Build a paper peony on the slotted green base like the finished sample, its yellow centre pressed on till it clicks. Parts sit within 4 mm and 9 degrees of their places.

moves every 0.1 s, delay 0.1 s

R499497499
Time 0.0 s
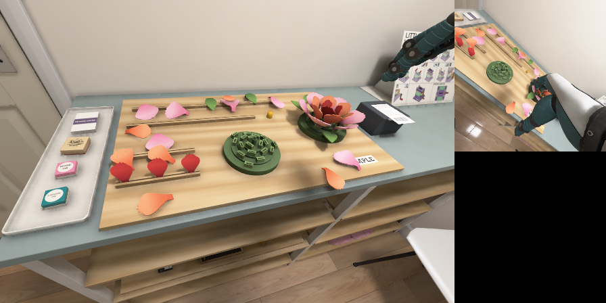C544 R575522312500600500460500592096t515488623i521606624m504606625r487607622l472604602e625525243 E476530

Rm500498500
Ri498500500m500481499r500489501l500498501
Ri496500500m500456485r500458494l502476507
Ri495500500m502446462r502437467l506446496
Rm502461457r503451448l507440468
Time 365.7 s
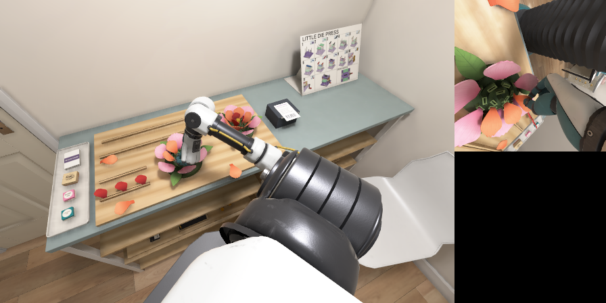C553 R458644352425564514535557426000t520547623i516558624m507545563r489543556l478542551e547614318 E447553

R500501499503498501500
R499501499
R499502499
R499502499
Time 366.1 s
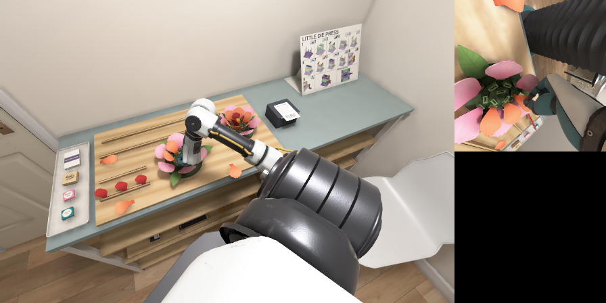C553 R458645352424563514535559428000t520547623i516558624m507545563r489543556l478542551e547615317 E447553

R500503499
R500503499
R499503500
R499503500
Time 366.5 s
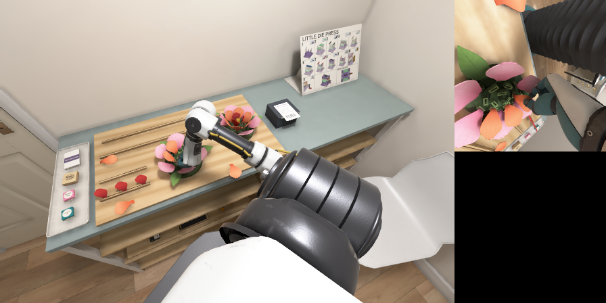C553 R458647352424563514535559428000t520547623i516558624m507545563r489543556l478542551e547616316 E447553

R499503500
R500503500
R500502500
hold
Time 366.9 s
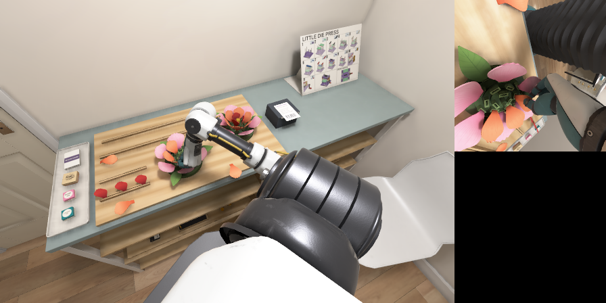C553 R458648352424563514535559428000t520547623i516558624m507545563r489543556l478542551e546616316 E447553

hold
R499500498t500506498i501494498
R500501497t500501500i500499500
Rt500498500i500502500
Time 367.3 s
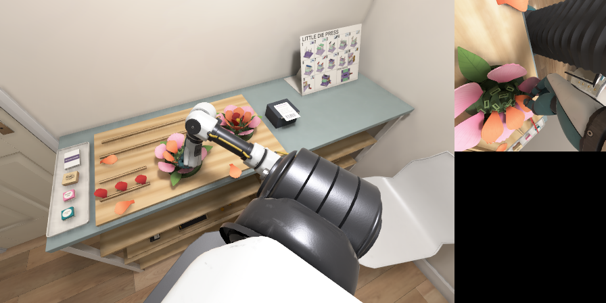C553 R458649352424563514535559428000t520546624i516559624m507545563r489543556l478542551e547616316 E447553

Rt500496500i500504500
Rt500496500i500504500
hold
Ri500503500
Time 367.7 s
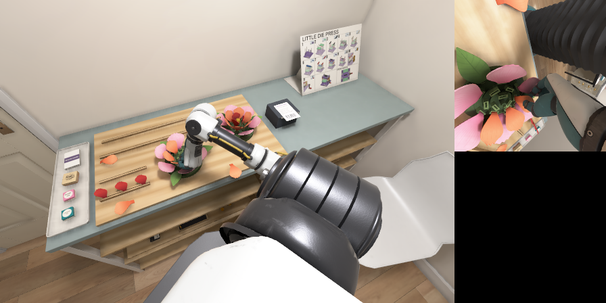C553 R458649352424563514535559428000t519542624i516562624m507545563r489543556l478542551e547616315 E447553

hold
R508496498
R519491496501501500500
R525485493
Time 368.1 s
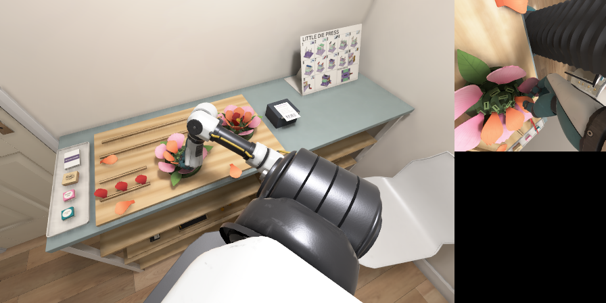C553 R462647351424563515535559428000t519541624i516563624m507545563r489543556l478542551e553612318 E447553

R523480491500499501500i499502500
R520477490t500496500m500500501r500500501l500500501
R512478490499500500500t498491501i500498501m500499506r500500502l501498503
R500483491499504500500t497491501i500497501m500498507r500498506l501497504
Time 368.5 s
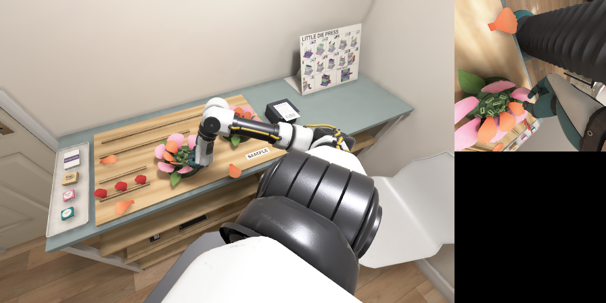C553 R470639348424563515535560428002t519537624i515565624m507544565r490542557l478541552e569590328 E447553

R487490493498508500500t497494501i500498501m500500503r500499504l501499503
R478497495497512499500t498497500m499500505l500500502
R472501497497516499500t498498500r500500502l500500502
R478500502495521497500m500500505
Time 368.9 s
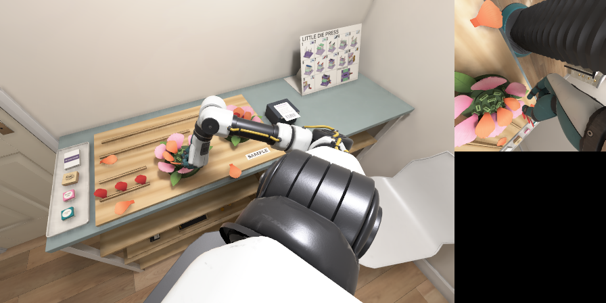C553 R463638346427564524524557421007t516531625i515563626m506543572r490541562l478540556e561604322 E447553

R488496508491526496500r500500502l501500502
R499494515489529496500r500500502
R505493521488530497500r500500502l501500502
R507494526488530498500
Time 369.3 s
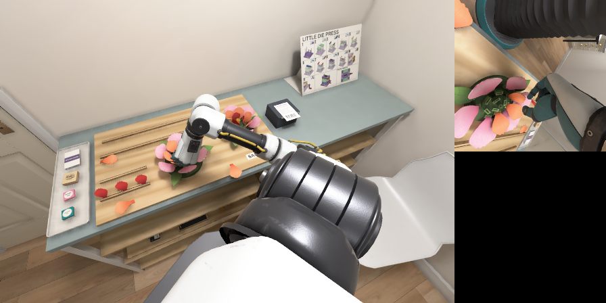C553 R462636353444572540493544410008t515531625i515563626m507543574r490541564l479540558e557606322 E447553

R506495529489530499500t500497500i500503500r500499501
R503498529489530500500t500493500i500507500r500499501l500500501
R502500528488530500500
R501502529488530501500
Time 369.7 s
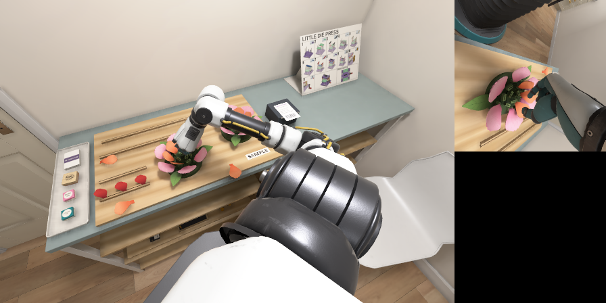C553 R465636365463581547456529415016t515525625i515569626m507543574r490540566l478539559e559600327 E447553

R500503530489530501500
R500504530489530501500
R500504529489530502500
R500504530489530502500
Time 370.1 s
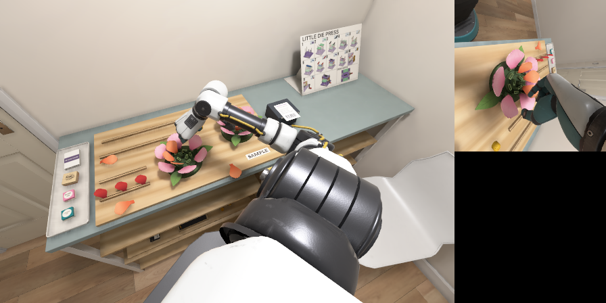C553 R466639377482588544423515438018t515524625i515570626m507543574r490540566l478539560e555602327 E447553

R500505530489530502500
R500506530489530503500
R501506530489530503500
R502505530489530503500
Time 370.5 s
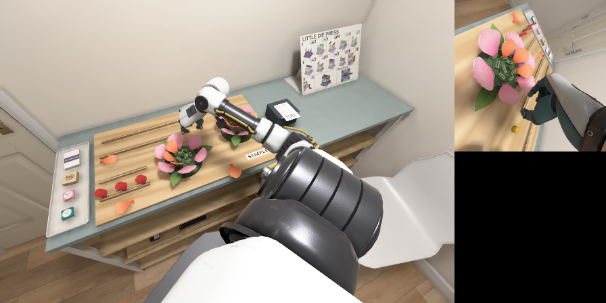C553 R467642390495594534404505474018t515524625i515570626m507543574r490540566l478539560e548605328 E447553

R502505530489530503500
R502506529489530503500
R503507529489530503500
R504508528490530504500
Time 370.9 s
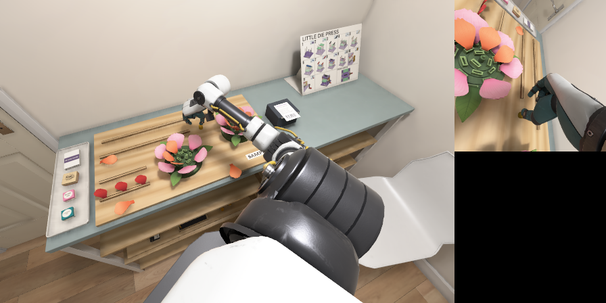C553 R469645402502598518401499516018t515524625i515570626m507543574r490540566l478539560e540606329 E447553

R504509528490530504500
R504512526490529504500
R504516524491527503500
R503520515494518502500
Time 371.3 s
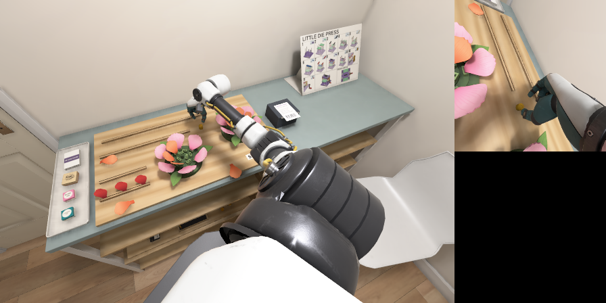C553 R470651413501600502416500554018t515524625i515570626m507543574r490540566l478539560e531606331 E447553

R501522506498508501500
R501515500
hold
R501499498
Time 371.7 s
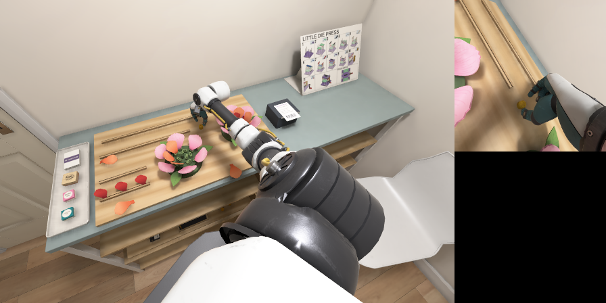C553 R471658414500600500420500560018t515524625i515570626m507543574r490540566l478539560e528607330 E447553

hold
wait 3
R501497498
hold
hold
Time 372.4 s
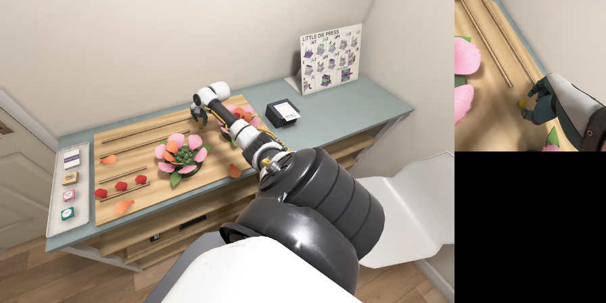C553 R471657414500600500420500559018t515524625i515570626m507543574r490540566l478539560e528607330 E447553

hold
R500499498500501500500
R500501498
R500505498
R500508499
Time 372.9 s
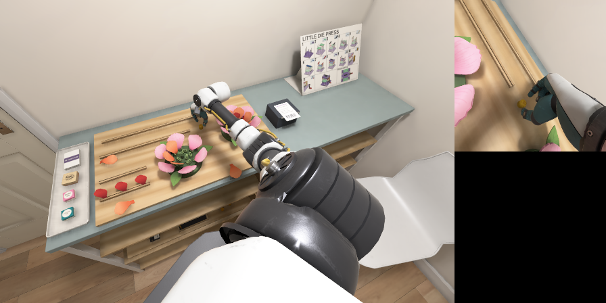C553 R471658414500600500420500560018t515524625i515570626m507543574r490540566l478539560e528608330 E447553

R500509499
R499508498
R499507498
R500505499500500500500
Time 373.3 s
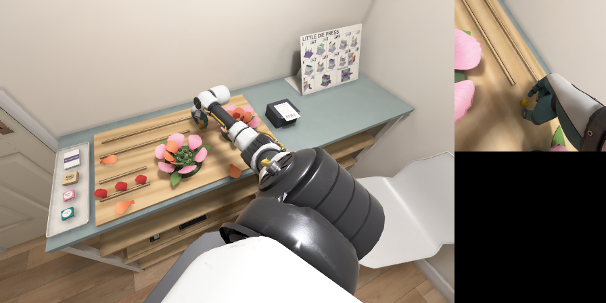C553 R471663414500600500420500560018t515524625i515570626m507543574r490540566l478539560e526608329 E447553

hold
hold
R500498498
Rt500507500i500495500
hold
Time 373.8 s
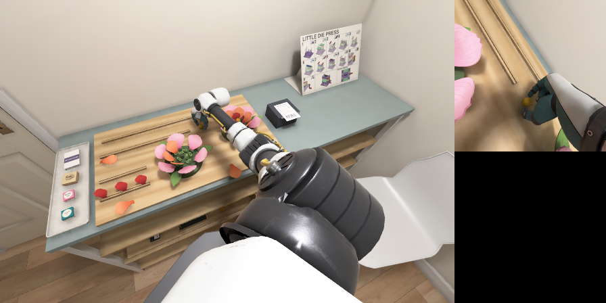C553 R471664414500600500420500560018t515524625i515570626m507543574r490540566l478539560e526608329 E447553

Rt500506500i500494500
Rt500505500i500494500
Rt500505500i500494500
Rt500502499i500497499
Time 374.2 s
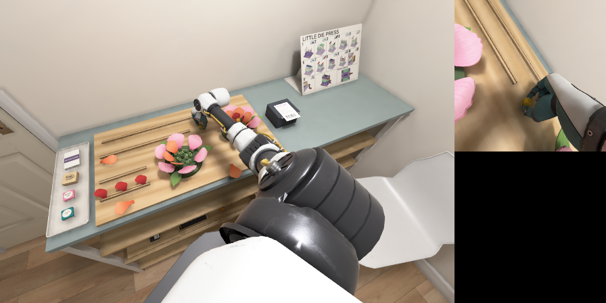C553 R471664414500600500420500560007t515531625i515563626m507543574r490540566l478539560e526608329 E447553

Rt501508497i501492497m500500499r500500499l501500499
Rt501513495i502487495m500500497r500500497l501500497
Rt501515495i502486495
Ri502487496m500500497r500500497l501500497
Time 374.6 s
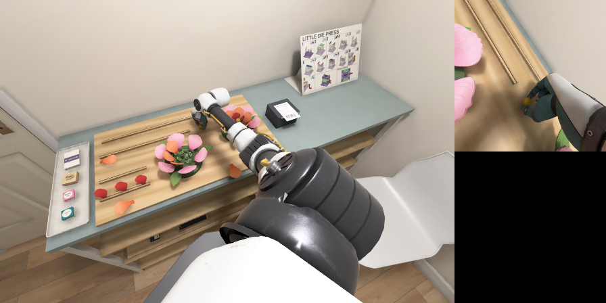C553 R471664414500600500420500560006t515532624i515562625m507543572r490540564l479539558e526608329 E447553

Rm500500497r500500497
Rm500500497l500500498
Rm500500497r500500497l500500498
hold
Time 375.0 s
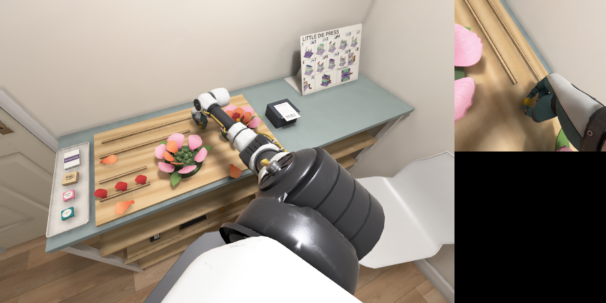C553 R471664414500600500420500560005t515533624i515562625m507544569r490540561l479540555e526608329 E447553

R500493499m500500497r500501497l500501498
R500485499
R500474497m500500497l500501498
R499465495
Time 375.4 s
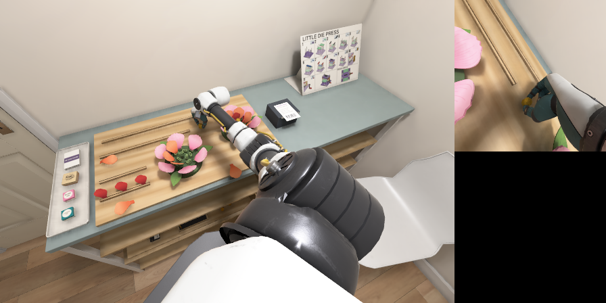C553 R471661414500600500420500560005t515533624i515562625m507544565r490541558l478541552e528608329 E447553

R498458489m500501498r500501499l500501499
R496455482
R494458477
R494465478r500502499
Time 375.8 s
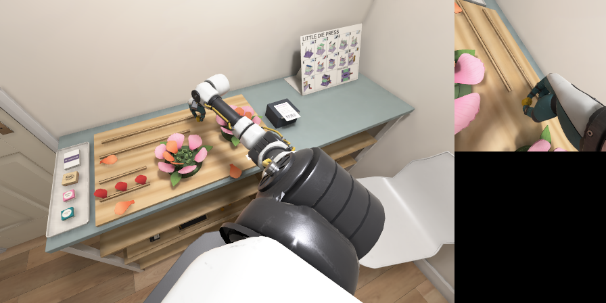C553 R469644409500600500420500560006t515533624i515562625m507545563r490541557l478542551e535607330 E447553

R496475484
R498487492
R499496497
hold
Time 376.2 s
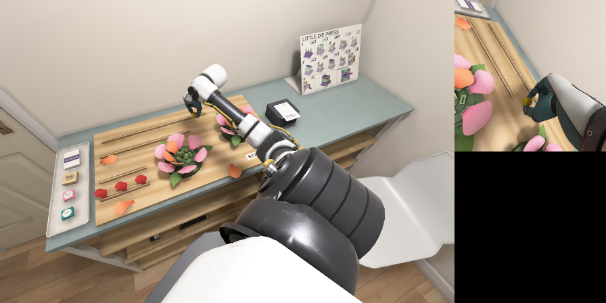C553 R468636405500600500420500560006t515533624i515562625m507545563r490543556l478542551e537606330 E447553

hold
R494497482500495500500
R488496465500490499500
R484496451501487499500
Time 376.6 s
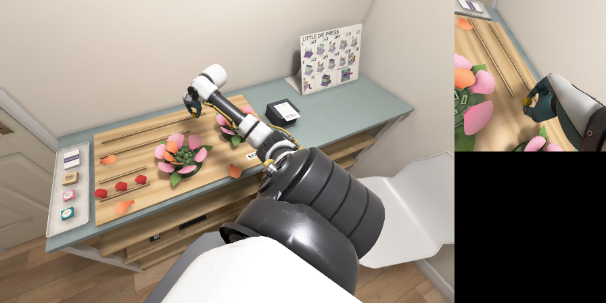C553 R467636400500600500418500557006t515533624i515562625m507545563r490543556l478542551e539607328 E447553

R483496445501486500500
R483496442501486501500
R485498443500486502500
R487508448500487502500
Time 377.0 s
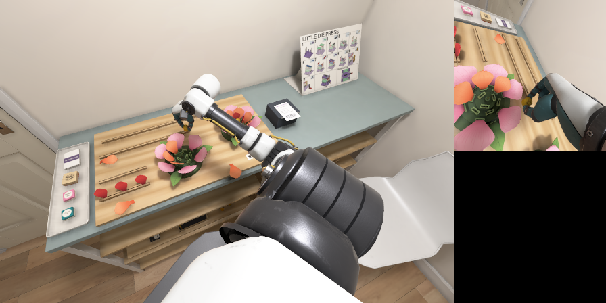C553 R460635379500600502408499540006t515533624i515562625m507545563r490543556l478542551e542613322 E447553

R491519457500489502500
R494526474499493501500
R498525491
R499516499
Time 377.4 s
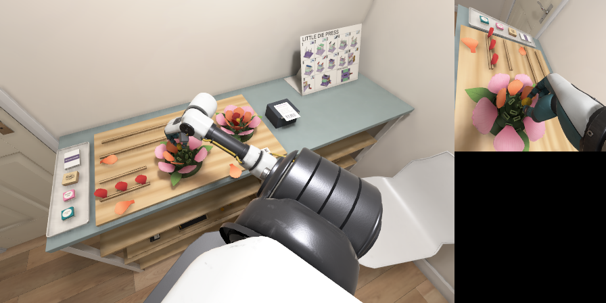C553 R457643365498600502404497528006t515533624i515562625m507545563r490543556l478542551e542619313 E447553

R500506500
hold
hold
hold
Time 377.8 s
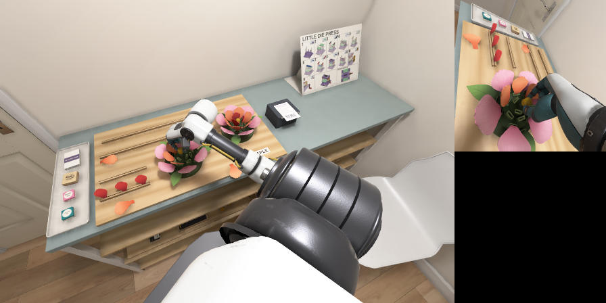C553 R457646365498600501404497528006t515533624i515562625m507545563r490543556l478542551e542620312 E447553

Rt502513496
hold
R498499500
hold
hold
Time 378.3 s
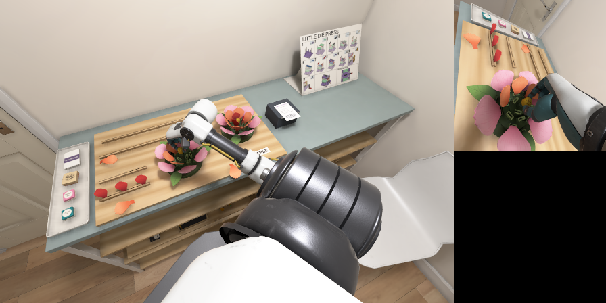C553 R457646365498600501404497528006t515533624i515562625m507545563r490543556l478542551e542620312 E447553

hold
R500501499498500500500
R501504499496500500500
R501505500
R500504499
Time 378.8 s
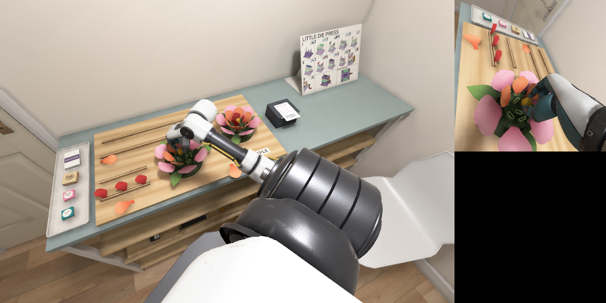C553 R457648365498600498404498528006t515533624i515562625m507545563r490543556l478542551e542619313 E447553

R499503499
R499503498
R499503499
R500502499
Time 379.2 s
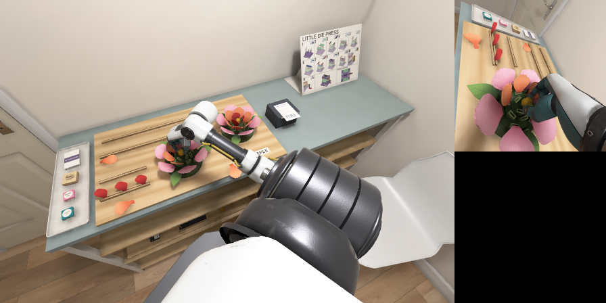C553 R457650365498600497404498528006t515533624i515562625m507545563r490543556l478542551e541620312 E447553

R500501499
hold
R500500499
hold
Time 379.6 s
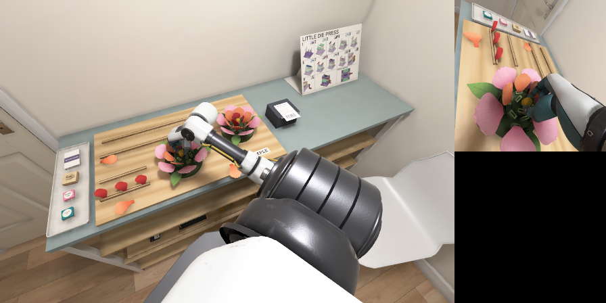C553 R457651365498600498404498528006t515533624i515562625m507545563r490543556l478542551e542620312 E447553

hold
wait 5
Rt501507498i501493498
Rt500499500i500499500
Rt500498500i500502500
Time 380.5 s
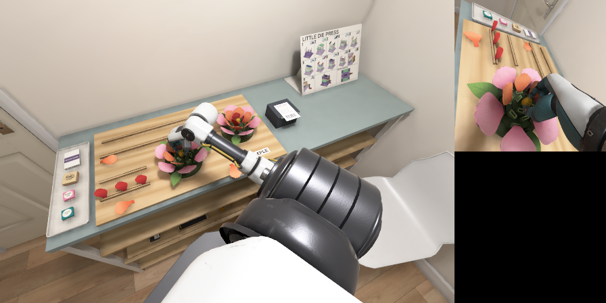C553 R457651365498600498404498528006t515532624i515562625m507545563r490543556l478542551e542620312 E447553

Rt500496500i500504500
Ri500504500
Rt500497500m500500501
Rt500498500m500499505r500499502l500500503
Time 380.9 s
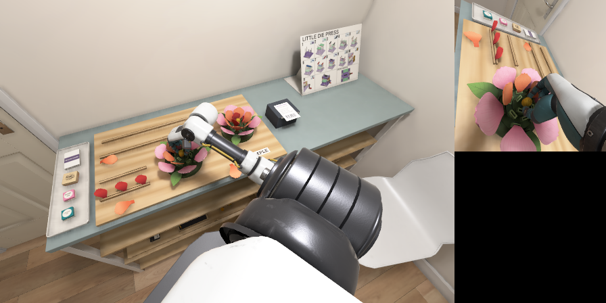C553 R457651365498600497404498528013t515528624i515567626m507545563r490543556l478542551e542620312 E447553

Rt500498500m500498507r500498506l500499504
Rm499499507r500499504l501497504
Rm499500505r500499506l501498504
Rm500501503r500499505l500500503
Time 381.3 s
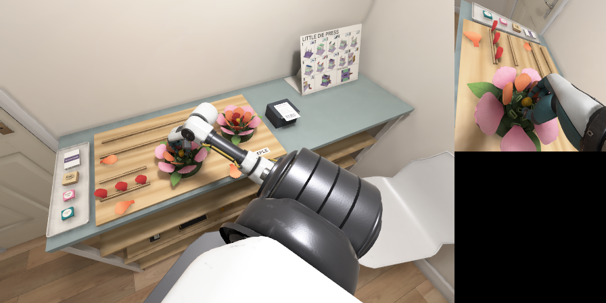C553 R457651365498600497404498528014t515526624i515568626m506543571r490541561l478539556e542620312 E447553

Rm500500502r500498503l500500503
R499496499m500500502r500500502
R499491498
R499486498501500499500
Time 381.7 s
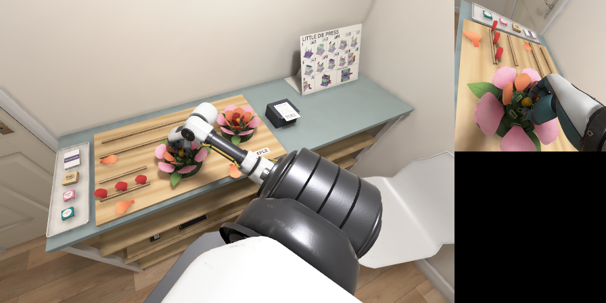C553 R457650365498600497404498528014t515526624i515568626m506543574r490540565l478539559e542620312 E447553

R498484499502500497500
R498487499t500504501i500494500
R498492499501500499500
R499496499t500505500i500494500
